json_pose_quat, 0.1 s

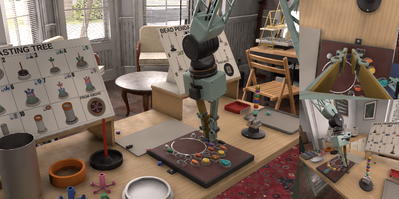R 651 -364 54, 0 -21 -98, -100 1 0, 12. Base. Camera 7 457 559, 72 -60 -34, -65 -76 -2
{"arm": {"position": [0.651, -0.364, 0.054], "rotation": [0.074, 0.701, -0.706, 0.073], "gripper": 0.012}, "base": [0.000, 0.000, 0.000]}

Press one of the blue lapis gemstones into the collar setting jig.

{"arm": {"position": [0.651, -0.364, 0.048], "rotation": [0.073, 0.700, -0.706, 0.073], "gripper": 0.007}}
